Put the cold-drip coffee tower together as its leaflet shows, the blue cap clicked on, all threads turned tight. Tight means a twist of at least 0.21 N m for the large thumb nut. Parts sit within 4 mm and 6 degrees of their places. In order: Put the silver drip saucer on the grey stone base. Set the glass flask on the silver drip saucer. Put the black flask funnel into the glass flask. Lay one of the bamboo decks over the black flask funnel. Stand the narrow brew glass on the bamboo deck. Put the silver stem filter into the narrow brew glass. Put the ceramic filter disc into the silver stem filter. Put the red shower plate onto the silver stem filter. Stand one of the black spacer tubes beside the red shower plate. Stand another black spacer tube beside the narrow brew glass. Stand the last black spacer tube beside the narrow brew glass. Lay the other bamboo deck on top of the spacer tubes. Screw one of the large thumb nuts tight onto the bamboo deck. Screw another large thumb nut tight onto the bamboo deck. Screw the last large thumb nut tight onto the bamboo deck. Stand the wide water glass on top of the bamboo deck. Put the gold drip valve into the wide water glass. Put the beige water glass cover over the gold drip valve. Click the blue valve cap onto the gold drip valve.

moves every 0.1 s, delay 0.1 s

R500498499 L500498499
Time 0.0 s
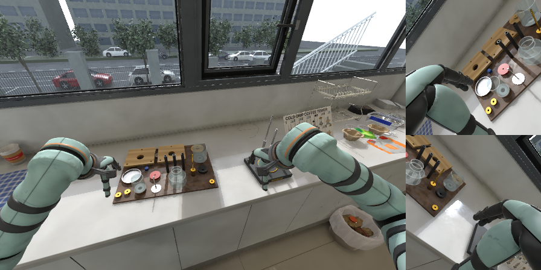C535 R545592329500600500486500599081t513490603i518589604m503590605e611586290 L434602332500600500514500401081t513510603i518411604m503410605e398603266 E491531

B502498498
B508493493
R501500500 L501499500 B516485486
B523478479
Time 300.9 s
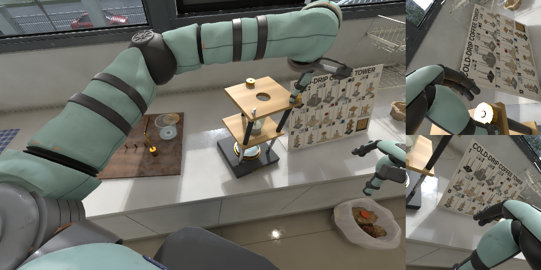C551 R588585287500600500539500592081t513490603i518589604m503590605e633545213 L569573343501600500436500423048t513495604i520435605m505434605e478537324 E522545

L500499508500496500500t497495500
L502499507500496499500t499494500
L504499506500496500500t502493500
L506498505500495500500t504491500
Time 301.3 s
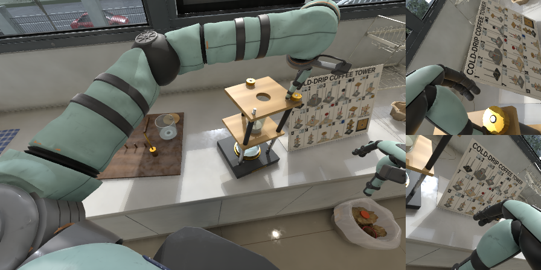C551 R589585287500600500539500592081t513490603i518589604m503590605e633545213 L569573347500600500441500420048t506494604i520435605m505434605e480537323 E522545

L508498502500495500500t506490500
L508498498500496500500t508491500
L508499494501496499500t509494500
L505499491501495499500t510498501
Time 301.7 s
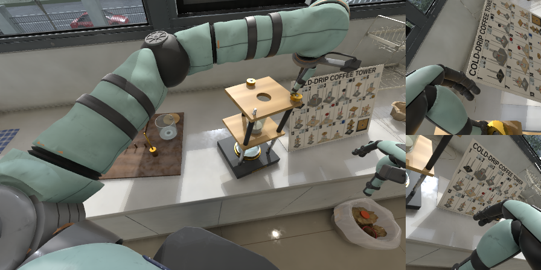C551 R589585287500600500539500592081t513490603i518589604m503590605e633545213 L572573348500600499446499416036t507483603i520435605m505434605e485536321 E522545

L501499489500495500500t509502501
L498499488500496500500t507506501
L495500488500496500500t504510501
L491500490500495500500t501513502
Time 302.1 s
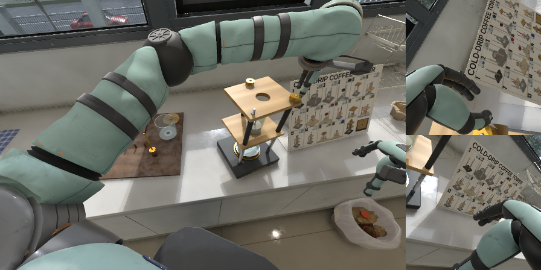C551 R588585287499600500539500592081t513490603i518589604m503590605e632545213 L573573344500600499452500412030t518477603i520435605m505434605e486535320 E522545

L488499493501495500500t498513502
L487499496500496500500t496512501
L488499499500497500500t495508500
L493499501500498500500t493504500
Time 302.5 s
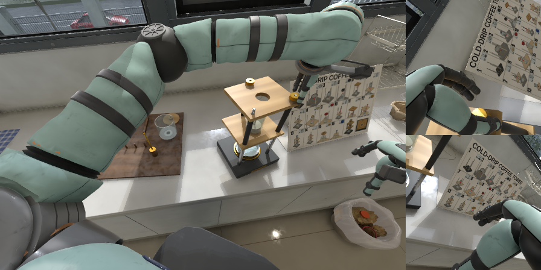C551 R588585287500600500539500592081t513490603i518589604m503590605e633545213 L569573342500600500458500409044t520491605i520435605m505434605e484533321 E522545

L497498500t493500500
Lt493497499
Lt494495499
Lt496494499
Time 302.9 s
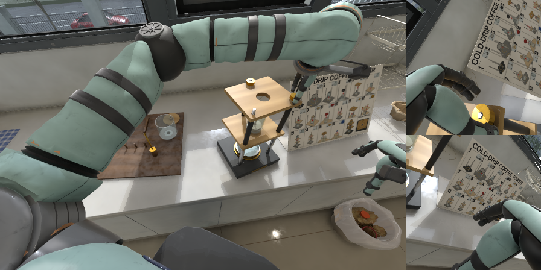C551 R588585287500600500539500592081t513490603i518589604m503590605e633545213 L568573342500600500459500409047t512494605i520435605m505434605e483533321 E522545

Lt498494500
L496499503t499493500
L493499506t500492500
L494499508t500491500
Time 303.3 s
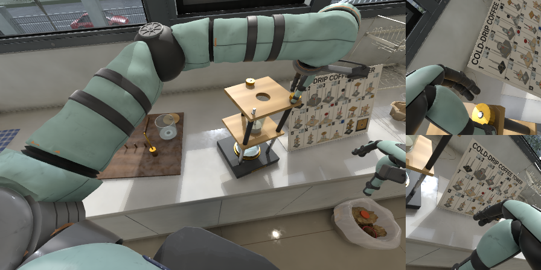C550 R588585287500600500539500592081t513490603i518589604m503590605e633545214 L568573343500600500459500409046t511493604i520435605m505434605e483533322 E522545

L496499510t501490500
L500499511t502488499
L504499510t503488499
L507499506t505488499
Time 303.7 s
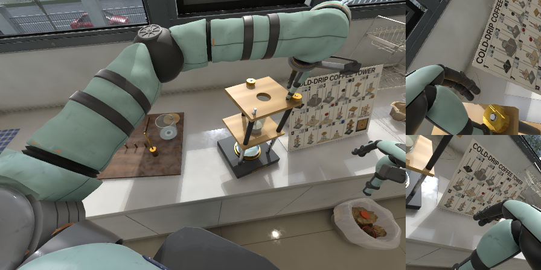C551 R589585287500600500539500592081t513490603i518589604m503590605e633546213 L567573347500600500459500409042t507489604i520435605m505434605e483534322 E522545

L509499503t506492500
L509498499t505497500
L507498496t504501501
L505499494t504504501
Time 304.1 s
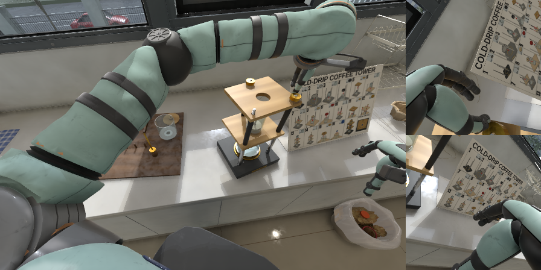C551 R588585287499600500539500592081t513490603i518589604m503590605e633545213 L571573348500600499459499409031t512478603i520435605m505434605e485535320 E522545

L502499491t503507501
L500499489t502509501
L498499488t501512501
L494500488t499514501
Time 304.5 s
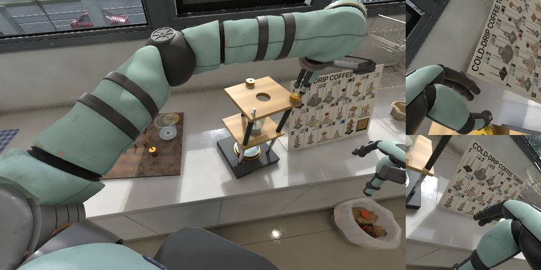C551 R588585287499600500539500592081t513490603i518589604m503590605e633545213 L573573345500600499459500409030t517477603i520435605m505434605e487534318 E522545

L490500490t496515501
L487499494t493514501
L487499498t492511500
L490499501t491506500
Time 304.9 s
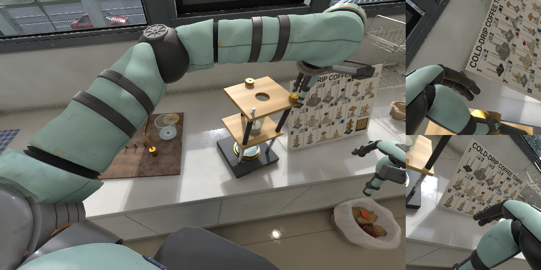C550 R588585287499600500539500592081t513490603i518589604m503590605e633545214 L569573342500600500459500409045t517492605i520435605m505434605e484533321 E522545

Lt494501500
L499499499t498496500
Lt501493500
Lt502492500
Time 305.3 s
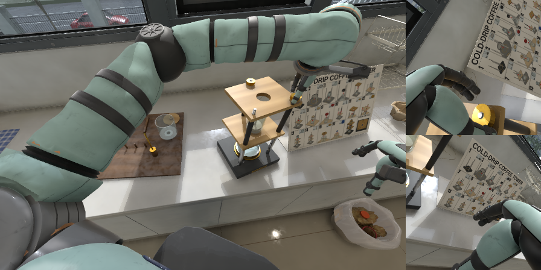C551 R588585287500600500539500592081t513490603i518589604m503590605e633545213 L568574342500600500459500409048t510495605i520435605m505434605e483533321 E522545

Lt503491500
Lt503491500
L497499502t503491499
L495499505t503490499
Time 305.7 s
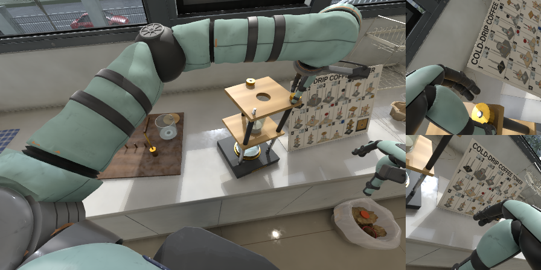C551 R589585287500600500539500592081t513490603i518589604m503590605e633545213 L568573342500600500459500409045t511492605i520435605m505434605e483533321 E522545

L495499508t502489499
L496499511t501488499
L499499512t500486499
L503499512t502483499
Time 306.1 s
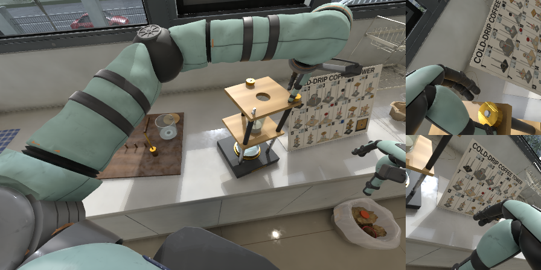C550 R589585288500600500539500592081t513490603i518589604m503590605e633546214 L567574346500600500459500409047t511494604i520435605m505434605e482534323 E522545

L507499509t505483499
L509499504t508486499
L510499500
L508499497t505498500
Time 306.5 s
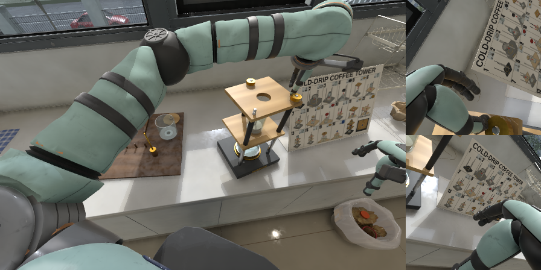C551 R589585287500600500539500592081t513490603i518589604m503590605e633545213 L569574348500600499459499409032t511479603i520435605m505434605e485535320 E522545

L505498494t503502501
L503498492t501506501
L500499491t499508501
L498499490t498510501
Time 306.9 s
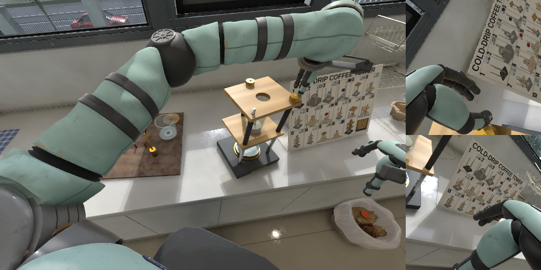C551 R588585287500600500539500592081t513490603i518589604m503590605e633545213 L573574346500600500459500409029t516476603i520435605m505434605e487535319 E522545

L495499489t497512501
L491499489t495515501
L488499493t493515501
L486499497t492513501
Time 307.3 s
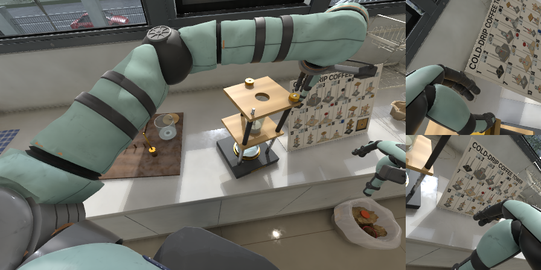C551 R588585287499600500539500592081t513490603i518589604m503590605e632545213 L571574342500600500459500409036t518483604i520435605m505434605e485534320 E522545

L487500502t491510500
L490499506t491504500
L493499508t492499499
L495499510t491494500
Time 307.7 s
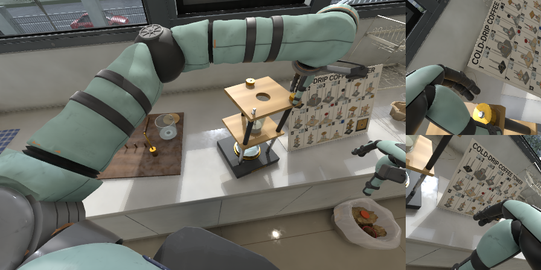C550 R588585287500600500539500592081t513490603i518589604m503590605e633545214 L568574343501600500459500409052t517499605i520435605m505434605e483534322 E522545

L496499512t489490500
L498499513t488485500
L501498513t494483499
L503497512t500483499
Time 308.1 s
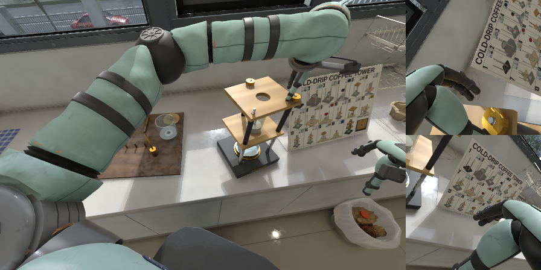C550 R588585287500600500539500592081t513490603i518589604m503590605e633546214 L568574348500600499459500409049t505496604i520435605m505434605e483535322 E522545

L503493508t503488499
L501486502t504493500
L498486499t506502501
Lt505505501
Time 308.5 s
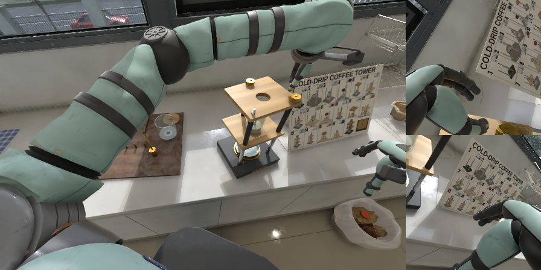C551 R588585287499600500539500592081t513490603i518589604m503590605e632545213 L569570350500600500459500409034t508481603i520435605m505434605e484534320 E522545

Lt504506501
L498499500
hold
L498498493
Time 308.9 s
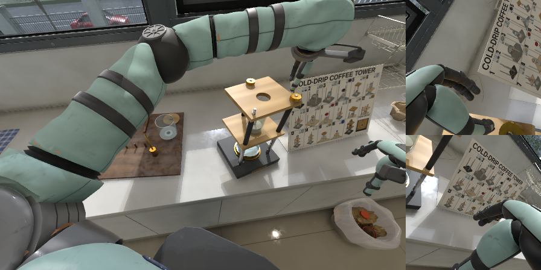C551 R588585287500600500539500592081t513490603i518589604m503590605e633545213 L569570351500600500459500409040t513486604i520435605m505434605e484534320 E522545

L496498482
L495497475
L495497474
L496500480
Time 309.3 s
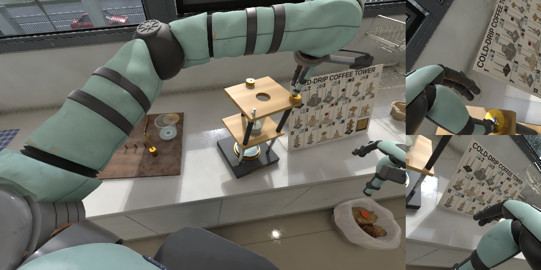C551 R588585287500600500539500592081t513490603i518589604m503590605e633545213 L568569343500600500459500409040t513487604i520435605m505434605e483532321 E522545

L498505490
L499508498
L499507500
L498504499
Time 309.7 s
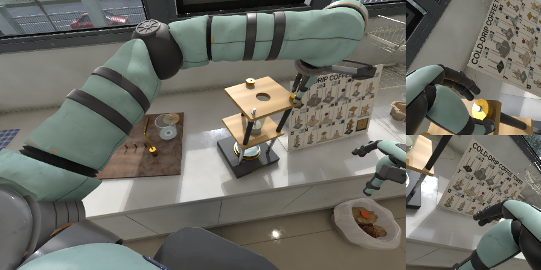C551 R588585287500600500539500592081t513490603i518589604m503590605e633545213 L567572340500600500459500409040t513487604i520435605m505434605e482532321 E522545

L498501499
hold
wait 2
Lt500495500i500505500m500505500
hold
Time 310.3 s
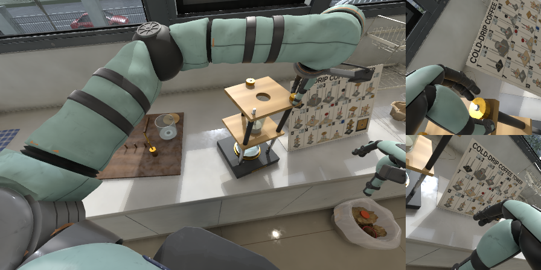C551 R588585287500600500539500592081t513490603i518589604m503590605e633545213 L567573339500600500459500409040t513487604i520435605m505434605e482533322 E522545

Lt500495500m500505500
Lt500495500i500504500m500505500
Lt500496500i500504500m500505500
Lt500501500i500504500m500505500
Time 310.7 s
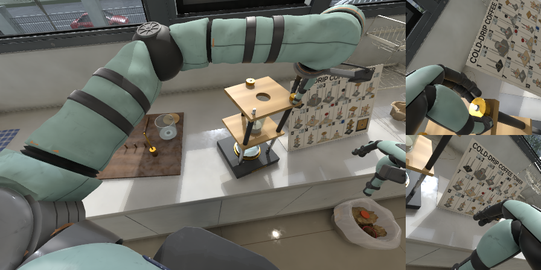C551 R588585287500600500539500592081t513490603i518589604m503590605e633545213 L567573339500600500459500409030t513482605i520440605m505440605e482533322 E522545

Li500504500m500505500
Li500504500m500505500
Li500504500m500501500
Li500504500
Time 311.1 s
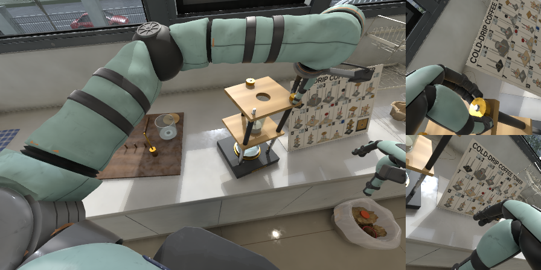C551 R588585287500600500539500592081t513490603i518589604m503590605e633545213 L567573340500600500459500409025t513483605i520445605m505445606e482533322 E522545

Li500505500
Lt501487498i499505499m500506498
Lt502478494i498509497m500511496
Lt502473491i498512495m499514494
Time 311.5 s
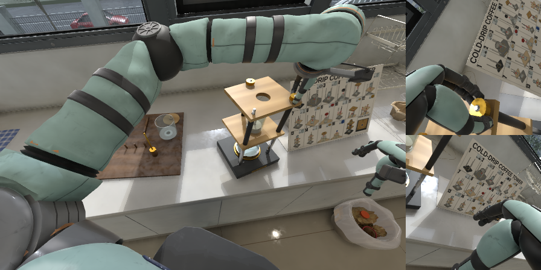C551 R588585287500600500539500592081t513490603i518589604m503590605e633545213 L567573339500600500459500409022t513481605i520447606m505446605e482533321 E522545

Lt501478493i498510496m499511495
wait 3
L498500499
L497502499
L497503499t501478493i499511496m500512495
L498505499500501500500t501475491i498513495m500514494
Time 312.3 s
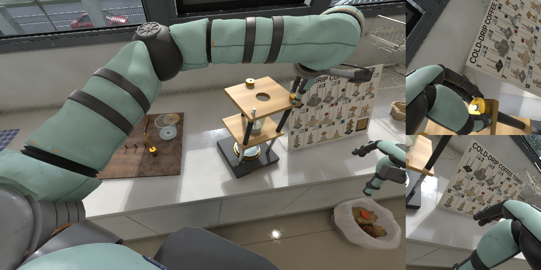C551 R588585287500600500539500592081t513490603i518589604m503590605e633545213 L567573339500600500459500409020t513479604i520447605m504446605e482533322 E522545

L498505499500506500500t501472489i498514494m500515493
L498505499499512500500t501471489i497515494m500516493
L498505500499515500500
L498504500500514500500t500472489
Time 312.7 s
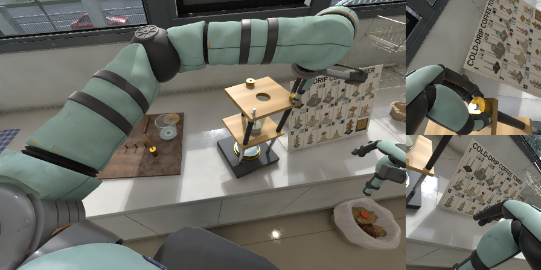C550 R588585287500600500539500592081t513490603i518589604m503590605e633546214 L567574340501600500451500413019t515478604i520447605m504446605e480535323 E522545

L498504499500508500500
L498504499500503500500
hold
Lt497472489
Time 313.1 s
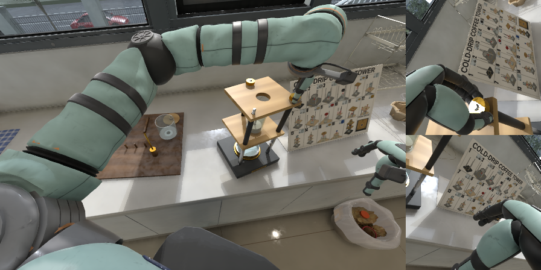C551 R588585287500600500539500592081t513490603i518589604m503590605e633546213 L567574340501600500440500420019t516478604i519447605m505447605e478537324 E522545

L498504500500502500500
L497504499500509500500
L497504499500514500500
L498504500500511500500
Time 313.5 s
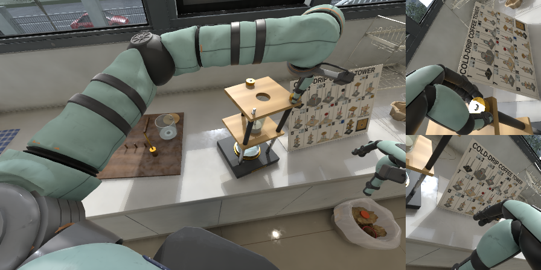C550 R588585287500600500539500592081t513490603i518589604m503590605e633546214 L567574340501600500435500424019t516478604i519447605m505446605e477538325 E522545

Lt496472489
hold
hold
L497504500500508500500
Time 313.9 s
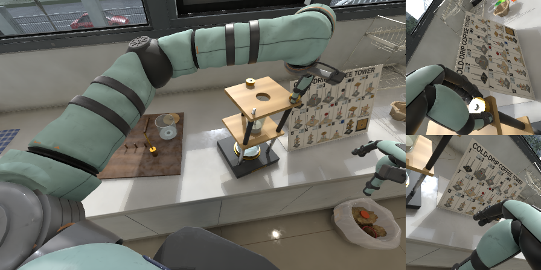C550 R588585287500600500539500592081t513490603i518589604m503590605e633546214 L567574340501600500429500430019t515478604i519447605m505446605e476539326 E522545

L497504500500515500500t495472489
L497504500500512500500
hold
hold
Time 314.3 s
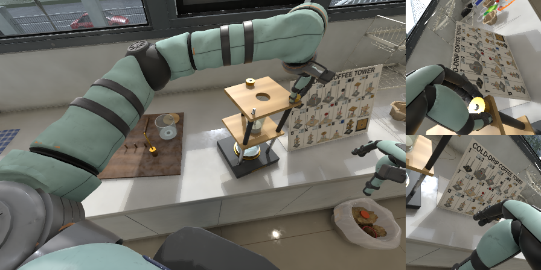C550 R588585287500600500539500592081t513490603i518589604m503590605e633546214 L567574339501600500419500441020t514478604i519447605m505446605e474541327 E522545

hold
hold
hold
Li499514495
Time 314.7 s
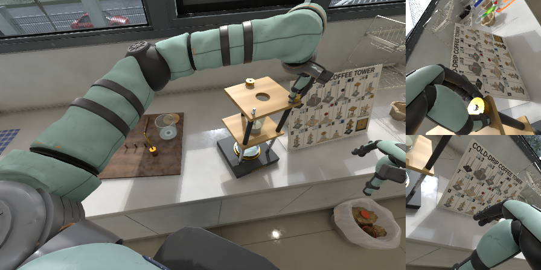C550 R588585287500600500539500592081t513490603i518589604m503590605e633546214 L567574339501600500419500441020t512478604i519447605m505446605e474541327 E522545

hold
hold
L497504501500507500500
L497504501500514500500
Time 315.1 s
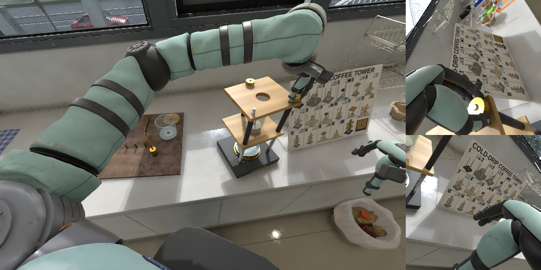C550 R588585287500600500539500592081t513490603i518589604m503590605e633546214 L567574339501600500419501441019t511478604i521448605m505445605e474541327 E522545

L497504501500512500500
hold
hold
hold
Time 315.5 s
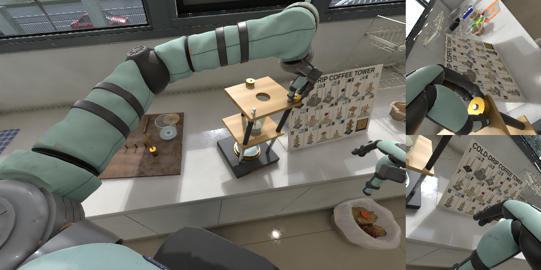C550 R588585287500600500539500592081t513490603i518589604m503590605e633546214 L567574339501600500411501454019t511478604i521448605m505446605e473544327 E522545

L497504501500509500500
L497504501500515500500t501473489m499517492
L498504501500511500500
hold
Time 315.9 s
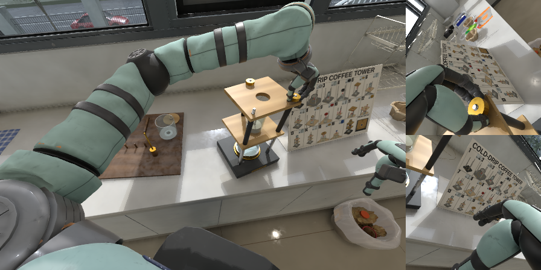C550 R588585287500600500539500592081t513490603i518589604m503590605e633546214 L567574339501600500407501464019t510478604i521448605m504445605e472545328 E522545

L497504502
hold
L498504502500502500500
L497504502500508500500
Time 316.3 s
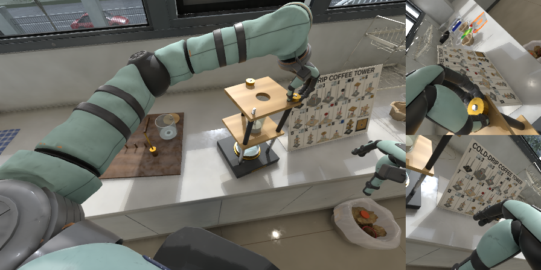C550 R589585288500600500539500592081t513490603i518589604m503590605e633546214 L567574339501600500405501468019t511478604i521448605m502446605e473546328 E522545

L497504502500514500500
L498504502500511500500
hold
hold
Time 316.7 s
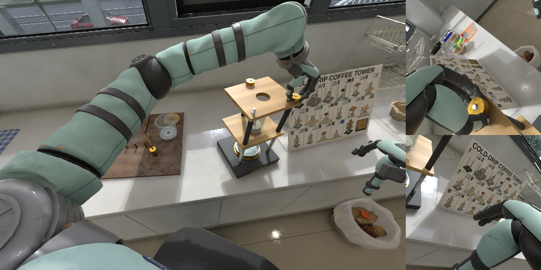C550 R589585288500600500539500592081t513490603i518589604m503590605e633546214 L567574339501600499402501480019t512478604i521448605m502447605e473548328 E522545

L498504502500509501500
L498504502500516500500
L498504501500511500500
hold
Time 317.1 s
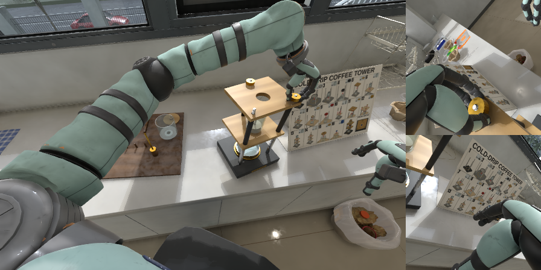C550 R589585288500600500539500592081t513490603i518589604m503590605e633546214 L567574339501600499400501493019t513479604i521448605m502447605e474549327 E522545

hold
L498504502501509500500
L498504502500516500500
L498504502500511500500
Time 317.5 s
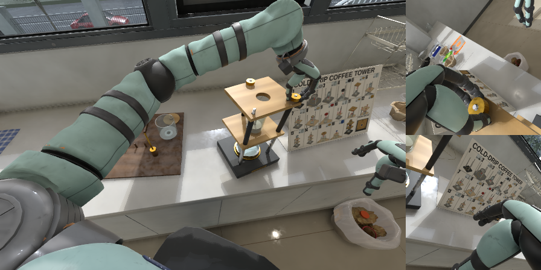C550 R589585287500600500539500592081t513490603i518589604m503590605e633546214 L567574339501600500400501502019t513478604i521448605m502447605e475550327 E522545

hold
hold
L498504501500509500500
L498504501500516500500
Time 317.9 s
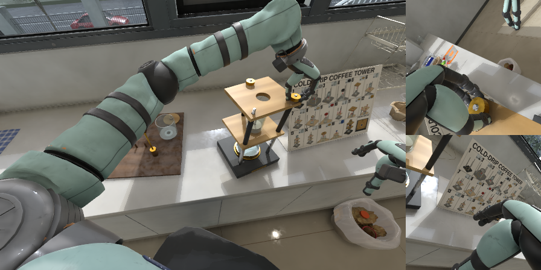C550 R589585288500600500539500592081t513490603i518589604m503590605e633546214 L567574339501600499401501511019t514478604i521448605m502447605e477550327 E522545

L498504502500511500500
L498504501501504500500t496472489i497514495m502516492
hold
L498504502500501500500
